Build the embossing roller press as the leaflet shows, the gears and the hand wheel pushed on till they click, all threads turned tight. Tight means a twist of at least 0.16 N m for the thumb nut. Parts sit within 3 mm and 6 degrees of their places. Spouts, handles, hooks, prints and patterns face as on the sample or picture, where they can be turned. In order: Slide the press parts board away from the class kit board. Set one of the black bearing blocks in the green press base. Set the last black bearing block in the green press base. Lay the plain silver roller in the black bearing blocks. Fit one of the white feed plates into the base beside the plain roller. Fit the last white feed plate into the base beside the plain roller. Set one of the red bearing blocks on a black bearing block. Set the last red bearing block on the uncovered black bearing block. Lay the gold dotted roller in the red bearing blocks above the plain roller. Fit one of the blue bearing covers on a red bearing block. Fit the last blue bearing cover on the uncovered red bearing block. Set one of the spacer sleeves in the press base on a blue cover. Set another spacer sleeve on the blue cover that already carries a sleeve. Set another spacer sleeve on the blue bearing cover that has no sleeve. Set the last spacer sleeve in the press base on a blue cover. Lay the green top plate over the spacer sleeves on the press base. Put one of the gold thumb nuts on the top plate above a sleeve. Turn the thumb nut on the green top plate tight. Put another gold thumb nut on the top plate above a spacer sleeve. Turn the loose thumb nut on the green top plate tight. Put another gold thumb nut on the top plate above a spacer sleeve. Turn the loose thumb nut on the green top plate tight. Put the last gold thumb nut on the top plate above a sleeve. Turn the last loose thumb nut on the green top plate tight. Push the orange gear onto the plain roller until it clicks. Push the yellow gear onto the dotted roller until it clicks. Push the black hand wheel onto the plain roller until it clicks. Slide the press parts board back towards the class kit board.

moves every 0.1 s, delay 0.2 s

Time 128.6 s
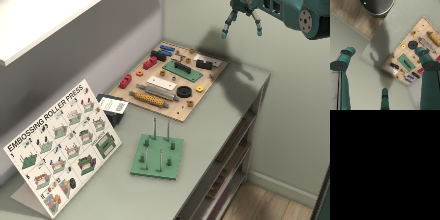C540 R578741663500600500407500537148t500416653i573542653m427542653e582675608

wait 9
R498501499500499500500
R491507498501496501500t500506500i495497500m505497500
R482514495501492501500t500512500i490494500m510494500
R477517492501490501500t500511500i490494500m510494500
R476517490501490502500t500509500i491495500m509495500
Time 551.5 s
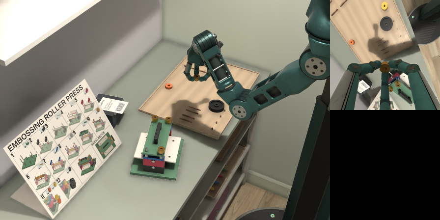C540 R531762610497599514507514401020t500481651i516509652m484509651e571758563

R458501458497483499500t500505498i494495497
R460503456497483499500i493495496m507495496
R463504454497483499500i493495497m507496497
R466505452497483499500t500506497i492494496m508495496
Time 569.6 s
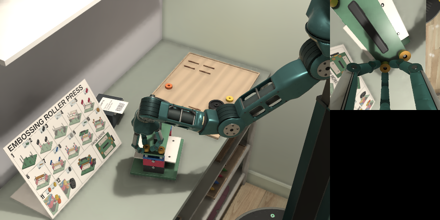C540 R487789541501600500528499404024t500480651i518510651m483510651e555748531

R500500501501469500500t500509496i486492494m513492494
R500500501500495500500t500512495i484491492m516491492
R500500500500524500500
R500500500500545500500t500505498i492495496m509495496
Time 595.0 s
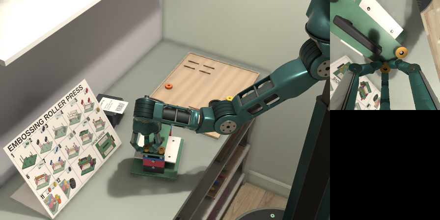C540 R487790542500600500498500400019t500483650i515509651m484509651e552745531

Ri477489486
Rt500513493i476489485
Ri475488485
Ri475489485m524487484
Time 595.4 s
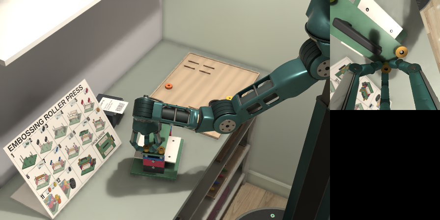C540 R487790542500600500497500400019t500484650i517510651m484509651e551744531

Rt500510495i481491489m519490489
Rt500503498i493497497m507496497
Rt500499500i501500500m499500500
Rt500499500
Rt500499500i501500500m499500500
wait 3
R500498500t500499500i502501500m499501500
R500496500t500497500i503502500m497502500
Rt500497499i502501500m497502499
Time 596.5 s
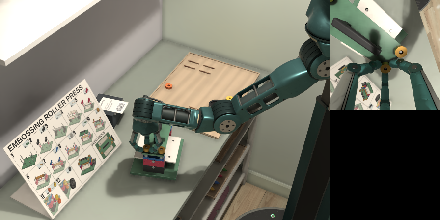C540 R487790542500600500497500400024t500481650i518511651m482511652e551744531

Rt500497500i502501500m498501500
Rt500496501i502501500m498501500
Rt500496502i502501501m498501501
R500500500500497500500t500496502i502501501m498501501
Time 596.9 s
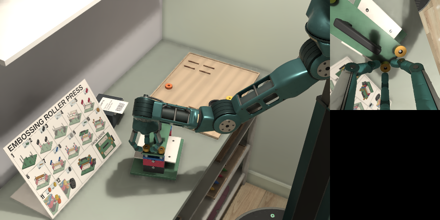C540 R487789542500600500497500400031t500478650i521512651m479512651e551744531

R500502499500481500500
R500504497500464500500
R501503498500455500500
R501501499500454500500t500499500
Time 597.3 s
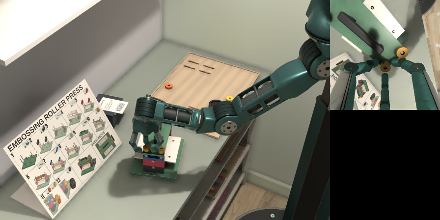C540 R487789542500600500508500400036t500474652i523513652m477513652e552745531

R501501501500454500500
R500500501500456501500t500502500i499499500m502499500
R500500501500472501500t500508500i493496500m507496500
Rt500504499i497498499m503498499
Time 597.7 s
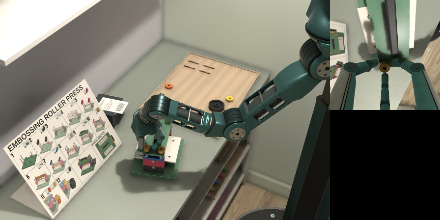C540 R487790541501600500567500426037t500473652i523513652m477513652e560754533

Rt500511496i486492494m514492494
R500500500500500500500t500503500i498499500m503498500
Rt500497501i502501501m499501501
Rt500507497i489494495m510494495
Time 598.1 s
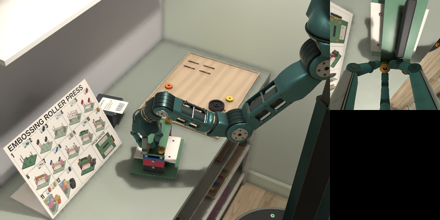C540 R487790541500600500583500444022t500480651i517510651m484509651e563756534

Rt500518490i476486484m523487484
Rt500525485i469482476m531482476
Ri470483478m529483478
R500499500t500523487m528484479
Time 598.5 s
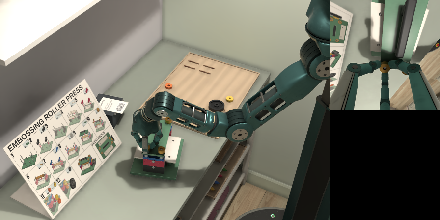C540 R487790541500600500583500445020t500481651i516509651m485509650e563757534

Rm527484480
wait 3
R500499501499507500500
R500499501499515500500
R500499500500519500500
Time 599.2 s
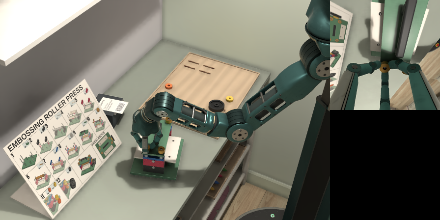C540 R487790541500600501583500445019t500481650i516509650m486508650e563757534

R500499500500519500500
R500499500500518500500
R500499500500518500500
R500499500500519500500
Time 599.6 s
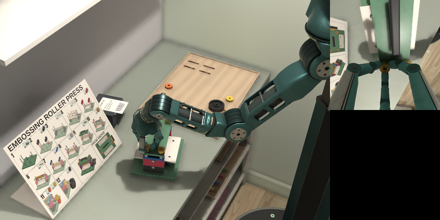C540 R487790541500600500568500427018t500481650i515509650m486508650e561755533

R500499500500519500500
R500499500500519500500
R500499500500519499500
R500499501500515499500
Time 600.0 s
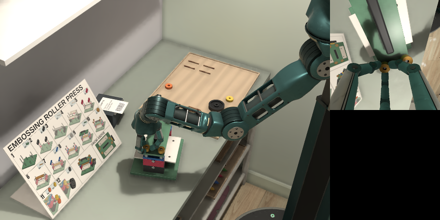C540 R487790541500600500550500413018t500481650i515509650m486508650e558752532

R501499502501510500500t500525486i472483479m525485481
R502499502500508500500
R502500502500507499500i471482478m524486482
R502500502500507499500
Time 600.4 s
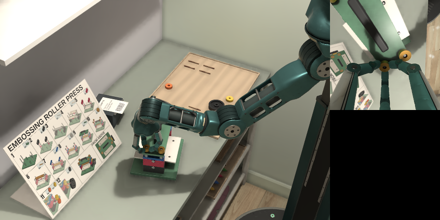C540 R487790541500600500529500404018t500480651i516509650m488507650e556749531

R503500501500508500500i471482478m524485482
R503500501500512500500i471481478
R502500501500516500500i471482478m525485481
R501500501500518499500i472482478m526484480
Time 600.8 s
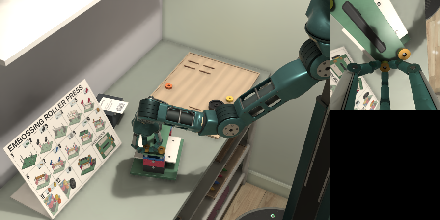C540 R487790541500600500521500402018t500481651i516509651m487507650e554748530

R501500501500519499500i473482479m527484480
R501500501500520500500i473482479m527484480
R501500501500519500500i473482479m527483480
R502500501500512499500i473482479m526484480
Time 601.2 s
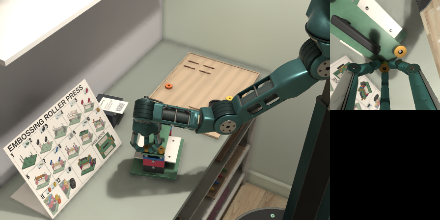C540 R487790541500600500499500400018t500481651i515509650m486508650e551744530

Ri473482479m525485481
R503500501499502500500i473482479m525484481
Ri473481479m525484481
Ri473481479m525484481
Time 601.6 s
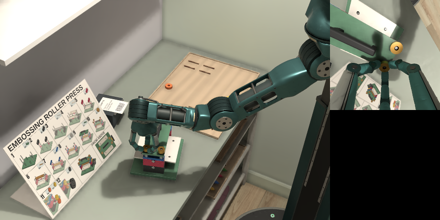C540 R486790541500600501480501402018t500480651i515509650m487508650e548740530

R501499500500500500500i473481479m525484481
Ri473481479m525484481
Ri472481478m524484481
Ri472480478m524484482
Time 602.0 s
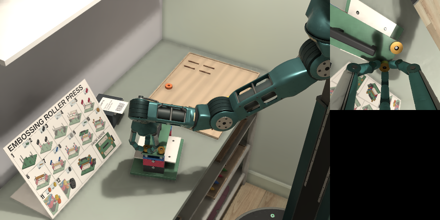C540 R486790541499600500480500402018t500480651i515509650m487507650e548740530

R501499500500500500500i472480478m524484482
Ri473480478m524484482
Ri473480478m523484482
Ri473480478m523484482
R501499500500500500500i473480478m523484482
Ri473480478m523484482
Ri473479478m523484482
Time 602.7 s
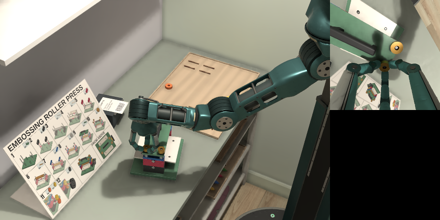C540 R486790541499600500481500402018t500480651i515509650m488507650e548740530

Ri473479478m523484482
Ri473479478m523484482
Rt500515493i484487490m513491492
Rt500501499i498499499m501499499
Rt500499500i501500500m499500500
Rt500499500i501501500m499501500
Rt500499500i501501500m499501500
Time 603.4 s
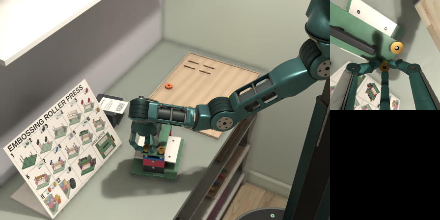C540 R486789541499600501481500402021t500478651i516510651m486508650e549740530

R500500500t500498500i502501500m499501500
Rt500497499m498501499
hold
Rt500501500i502501500m498501500
R500500500t500500501i503502500m495503501
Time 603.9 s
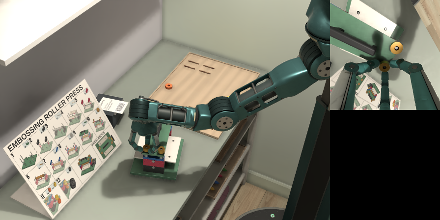C540 R486789541500600500481500402026t500476651i519511651m484509650e548740530

R501499500t500499502i503502501m494503502
R502498500500501500500t500498501i503502501m495503502
R502497500499502499500t500498501
Rm498501501
hold
